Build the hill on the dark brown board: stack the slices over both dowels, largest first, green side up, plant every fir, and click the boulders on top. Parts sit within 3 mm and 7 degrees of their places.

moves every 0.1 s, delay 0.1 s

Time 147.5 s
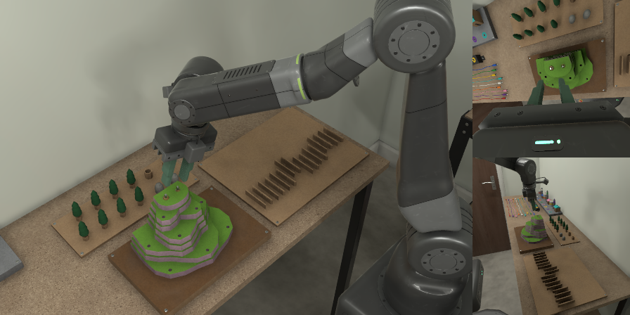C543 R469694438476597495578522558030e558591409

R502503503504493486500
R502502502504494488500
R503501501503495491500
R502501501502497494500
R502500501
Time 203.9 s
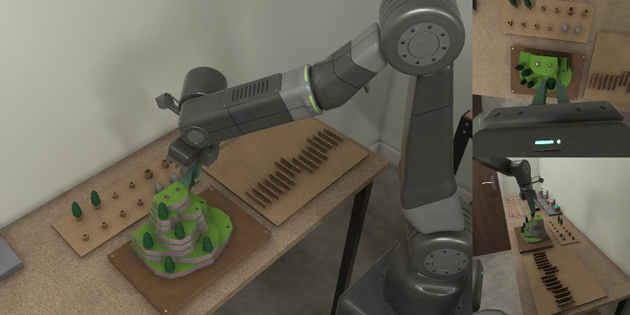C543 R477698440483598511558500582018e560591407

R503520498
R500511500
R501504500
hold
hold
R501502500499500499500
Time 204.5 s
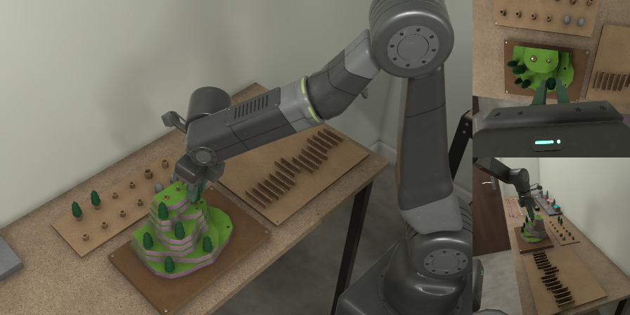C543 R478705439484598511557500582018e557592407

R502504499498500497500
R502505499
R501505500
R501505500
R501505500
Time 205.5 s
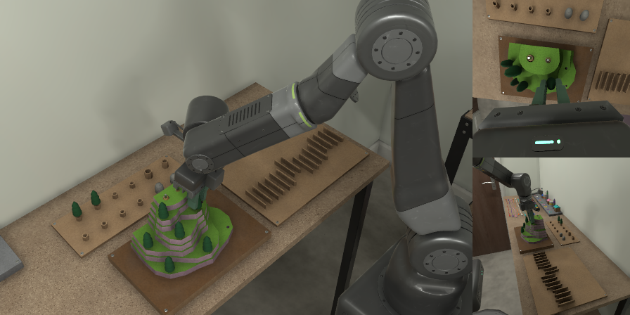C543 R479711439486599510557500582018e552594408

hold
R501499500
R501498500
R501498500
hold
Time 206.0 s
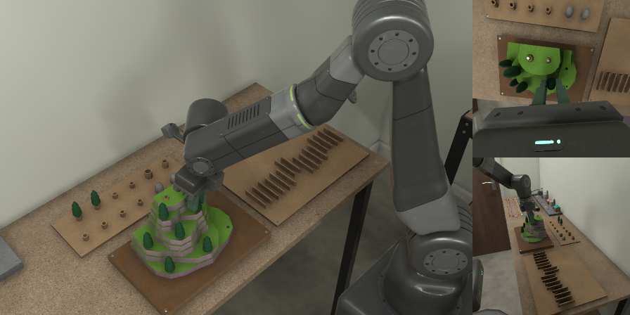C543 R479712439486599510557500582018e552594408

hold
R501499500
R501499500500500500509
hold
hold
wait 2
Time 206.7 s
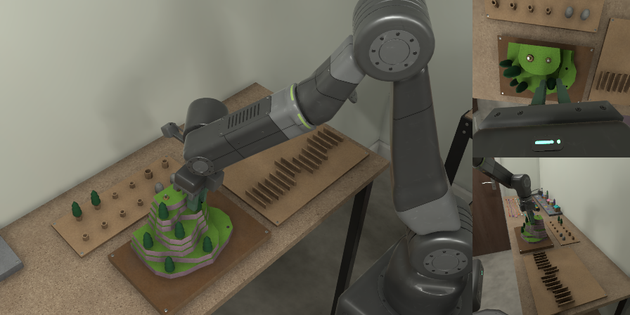C543 R479712439486599510557500582028e552594408

hold
hold
hold
R501484500
R498470502500500500503
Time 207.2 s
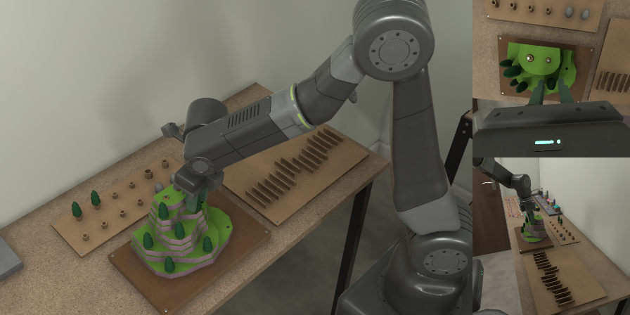C543 R479712439486599510557500582027e552594408

R484471507500498500500
R467483513500496500500
R455495517500495501500
R452503518500495501500
R452510518501494501500
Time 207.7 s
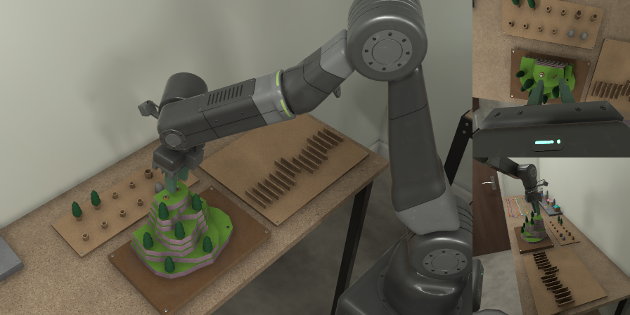C543 R466702444486599509553500585030e548595410

R453514519501494501500
R453516518500494501500
R454518518500495502500
R454518518501495502500
R455518517501495502500
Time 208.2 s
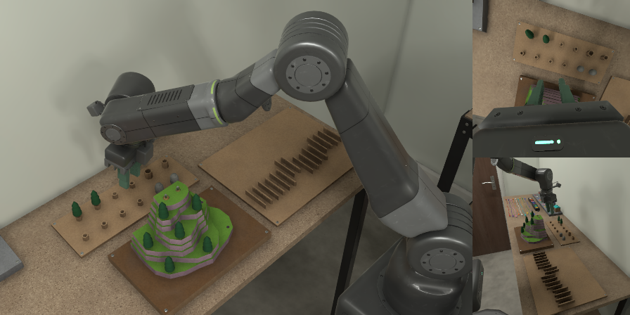C543 R440709454484598508544500590030e525610416

R458517516500495501500
R463517514500495501500
R475517510
R487517505501498501500
R495510502
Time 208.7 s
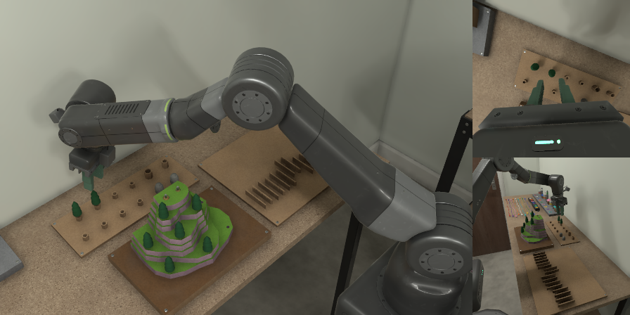C543 R419720462482598507536500593030e508628422

hold
hold
hold
R502507501
R502516502499500501500
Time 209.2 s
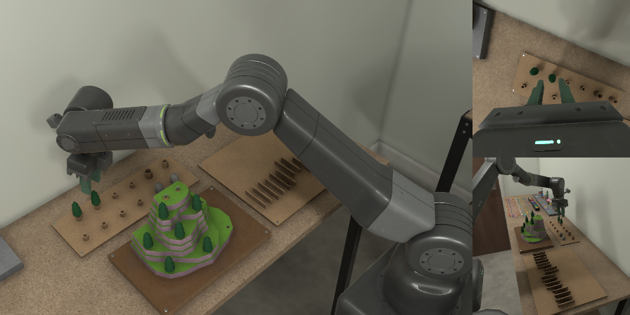C543 R418722462482598507535500594030e507630423

R502520502
R502518501
R502515499
R501512499
R501506500
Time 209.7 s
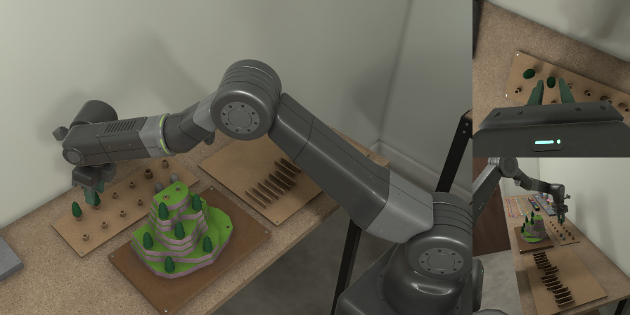C543 R418732463481598506535501594030e505633424

hold
hold
R501498500500500500497
hold
hold
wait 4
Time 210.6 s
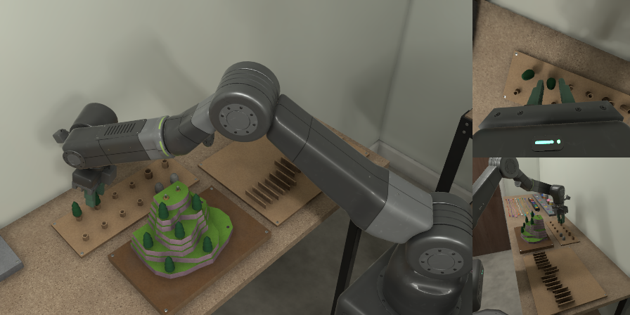C543 R418734463481598506535501594030e504634424

R502499500500500500497
hold
R501499500500500500497
hold
R501499500500500501497
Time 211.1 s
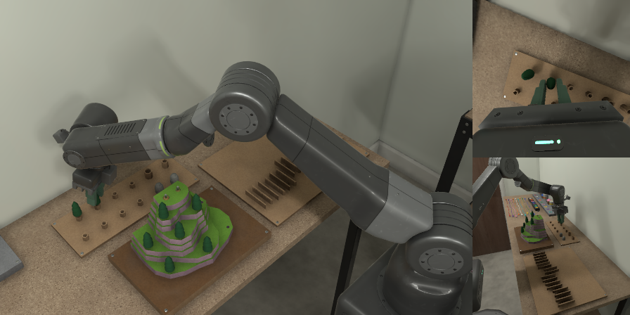C543 R418734463481598506535501594021e504634424

hold
R502499500500500500497
hold
hold
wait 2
R502484500
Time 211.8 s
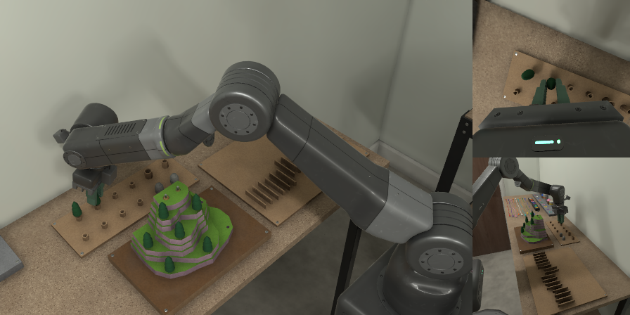C543 R418734463481598506535501594018e504634424

R504469499500500500497
R515460496500499500500
R526462493500498500500
R535464491500497500500
R540467490500496500500
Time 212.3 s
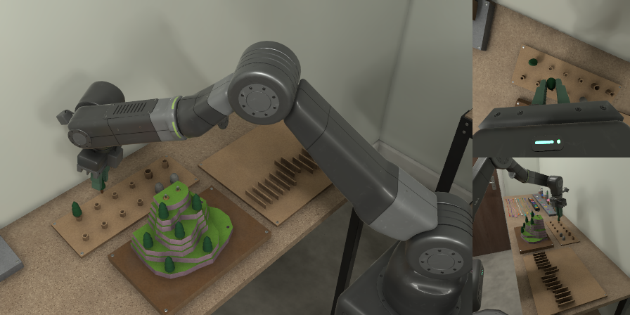C543 R425717461481598506533501594018e512624422

R542468490500496500500
R541468490500497500500
R541468490500497499500
R542469489500496499500
R544474488500496500500
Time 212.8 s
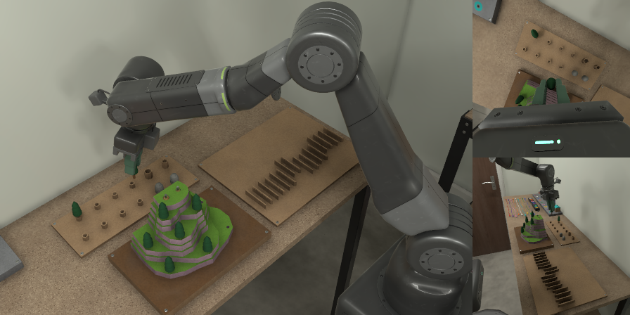C543 R447701455480598505527500596018e532605417

R547480488500496500500
R549486487500495499500
R550491487500495499500
R551495487500495500500
R550500488500496500500
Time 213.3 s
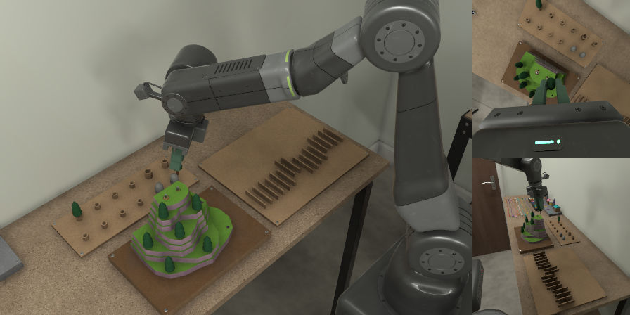C543 R472693448480598504519500598018e555593411

R543513489500496499500
R533528491500497499500
R524541494500498499500
R518546495500498500500
R514545496
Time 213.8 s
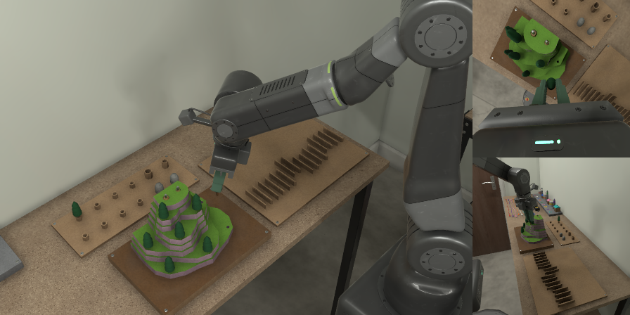C543 R490706443480598503513500599018e566589408

R512540497500499500500
R508532498
R504523499
R502512500
R501504500
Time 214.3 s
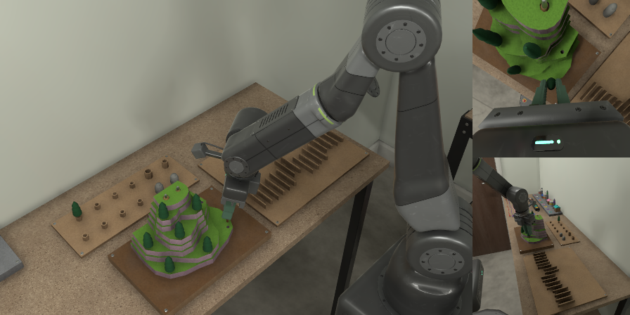C543 R494724442480598502511500599018e556593411

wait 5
R500500500
hold
hold
hold
R501502500499500499500
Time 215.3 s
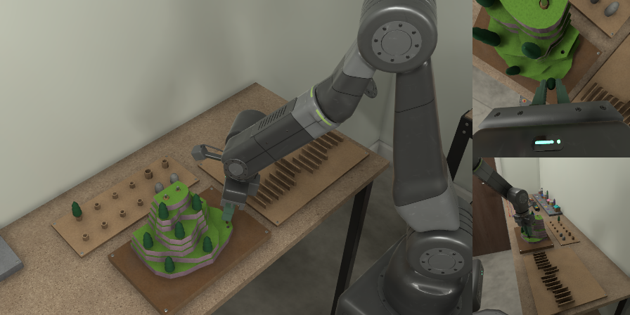C543 R494724442480598503511500599018e554593412

R502504500
R502505500500500499500
R501505500
R501505500
R501505500
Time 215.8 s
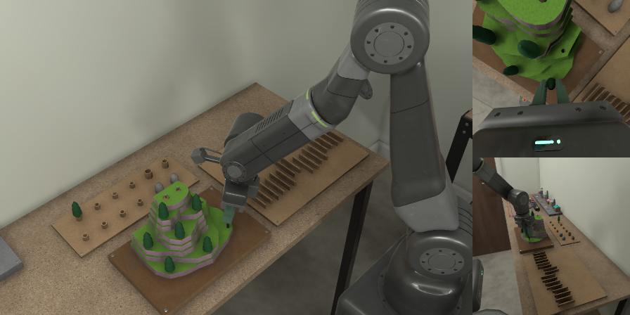C543 R494727442481598502511500599018e552594412

R501507500
R501508500
R500509500
R500508500
R501505500
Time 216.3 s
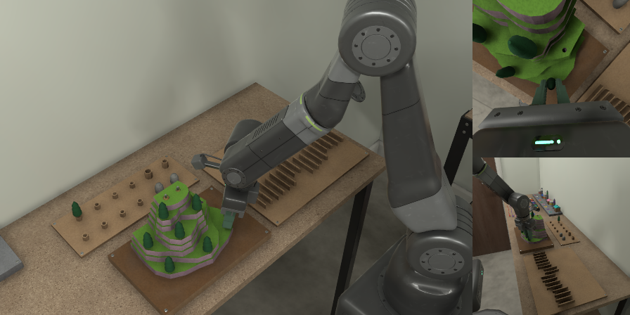C543 R494731442481598502511500599019e549596413

hold
R501502500
R501500500
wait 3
R501500500500500500509
hold
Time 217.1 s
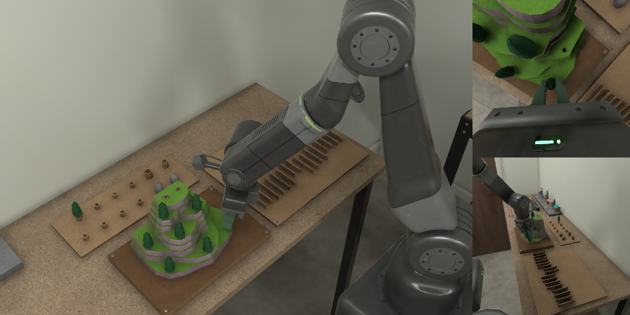C543 R494731442481598502511500599018e548596413

hold
hold
hold
hold
hold
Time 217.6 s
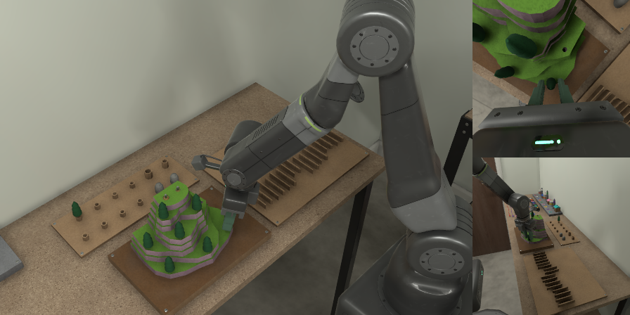C543 R494731442481598502511500599027e548596413

hold
R501484500
R499468500500500500503
R494457501500499500500
R487454502500498500500
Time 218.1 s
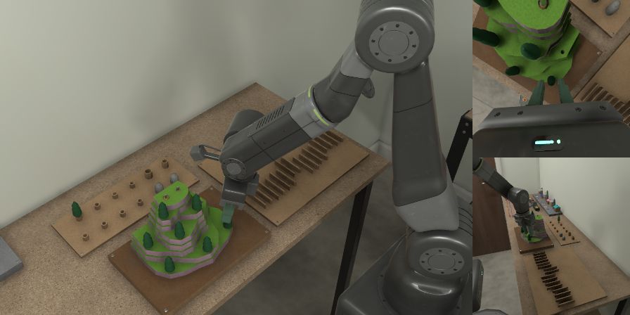C543 R494722442481598502511500599027e554593412

R480452503500497500500
R474455503500496500500
R464470504500495500500
R455486506500494500500
R449497507500493500500
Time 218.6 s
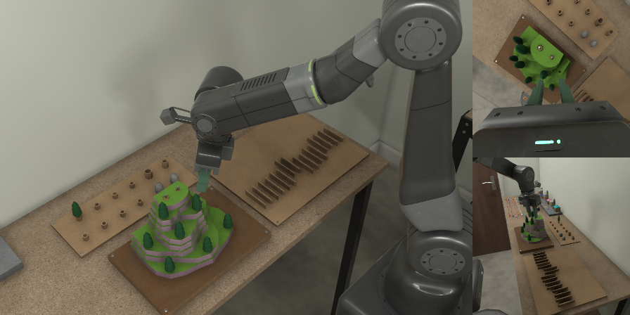C543 R479701444481598501504500600030e561591410

R448502507500493501500
R449506507500493501500
R449508507500493501500
R450511506500494501500
R451514506500494501500
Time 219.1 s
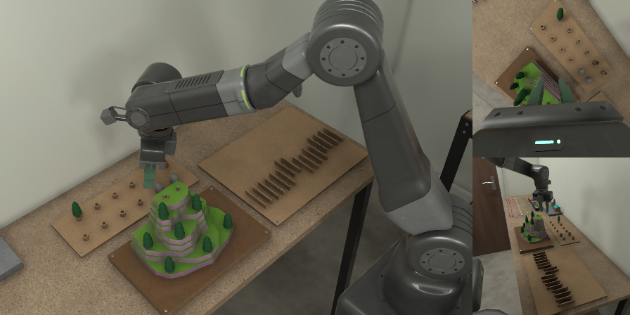C543 R451704448481598498491500600030e539601415

R451516506500493501500
R451517506500493501500
R452517506500493501500
R453516506500494501500
R456516506500494501500
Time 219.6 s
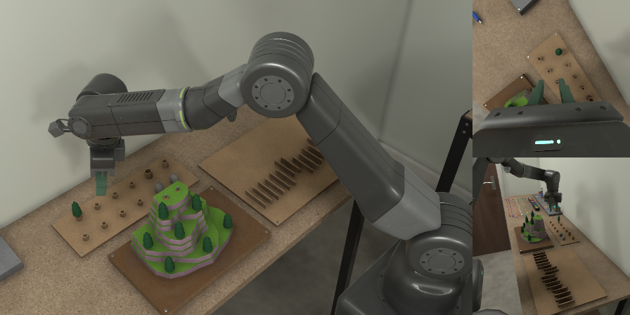C543 R424713452481598496479500598030e516618419

R461516505500495501500
R473516503500496501500
R486515502
R495509501
hold
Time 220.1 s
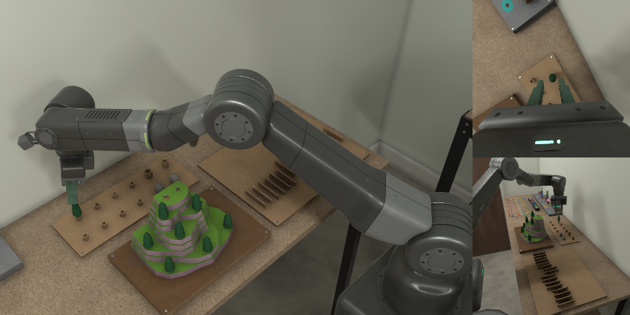C543 R408722454481598494472500596030e502637422

hold
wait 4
R502498500
hold
R502499500
hold
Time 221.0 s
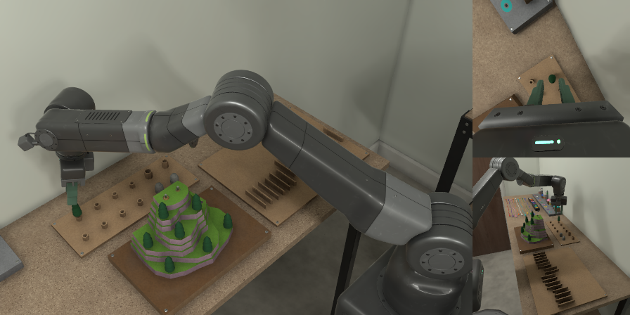C543 R408722454481598494472500596030e502637422

hold
R502507501
R503515501
R502520501
R502519500
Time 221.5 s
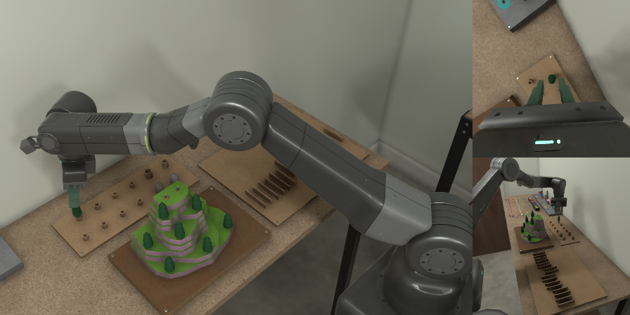C543 R409726454481598494472500596030e501638423

R502516500
R501511500
R501505500
R501501500
hold
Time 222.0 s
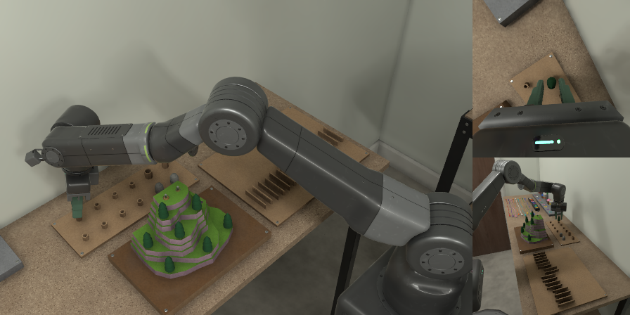C543 R409733454481598494472500596030e499641423

R502499500500499500497
hold
R501499500
R501499500500500500497
hold
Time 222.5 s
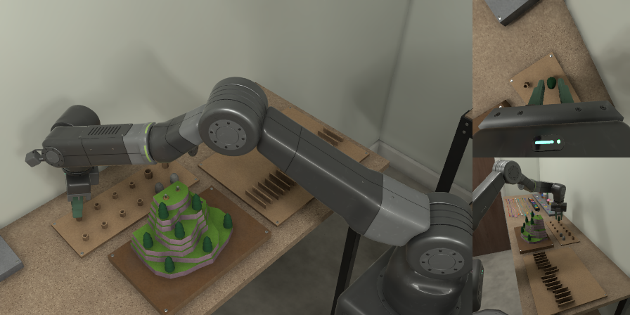C543 R409734454481598494471500596024e499641423

R501499500500500501497
hold
R502498500500500500497
hold
R501499500500500500497
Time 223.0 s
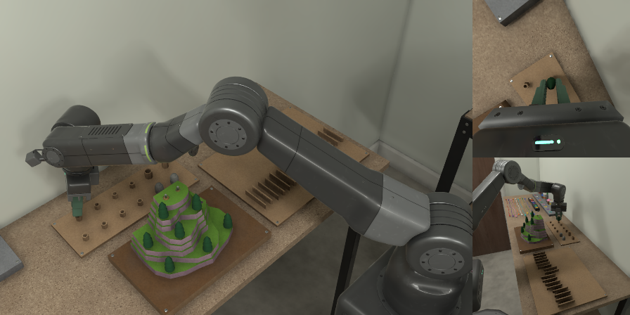C543 R409733454481598494471500596019e499641423

hold
hold
R502499500500500500497
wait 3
R502483500
R505467500
R519459499500498501500
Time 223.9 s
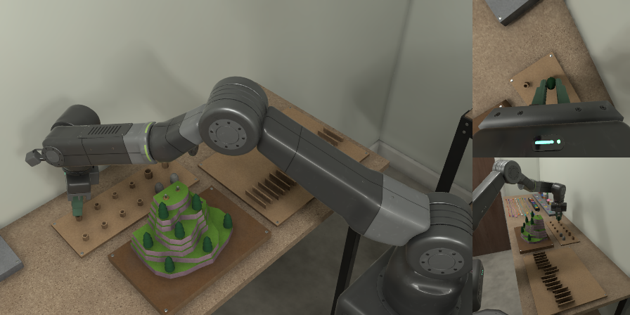C543 R409732454481598494471500596018e500640423

R534462498500495500500
R543464498500493500500
R546468498500492500500
R548470498500492500500
R548470498500493499500
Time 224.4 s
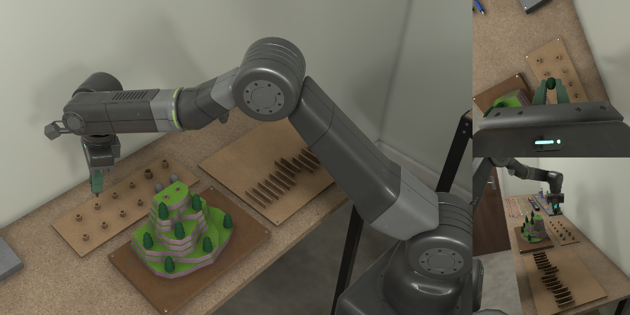C543 R426712453481598493462500593018e515620421

R549469498500493499500
R549470498500492499500
R550474498500492500500
R552479498500492500500
R554486498500491499500
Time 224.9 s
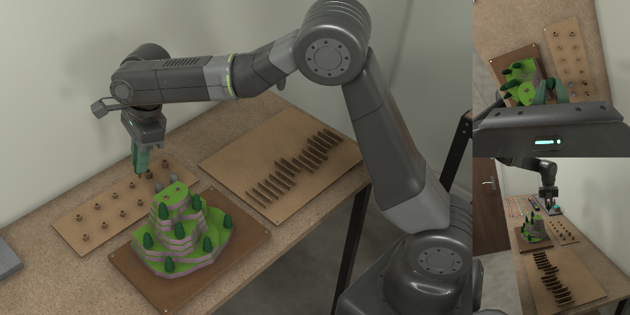C543 R451697452482598490450500586018e537602418

R555495498500491499500
R551509498500492500500
R543520498500493500500
R525531498
R509537499
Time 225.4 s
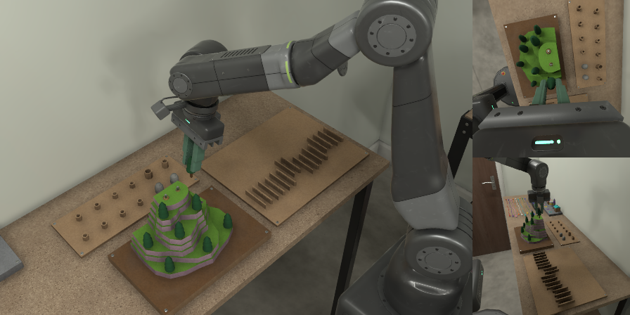C543 R478698451483598488437499578018e555593416

R501533500500500499500
R500523500
R501512500
hold
hold
